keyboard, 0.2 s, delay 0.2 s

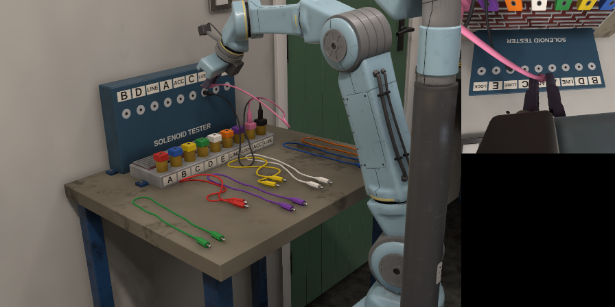R -63 295 1317, -48 78 40, -56 8 -83, 11. Camera 504, -2 34 94, 100 5 0

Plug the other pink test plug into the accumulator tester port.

> a14 f18 w15 e1 j1 x11
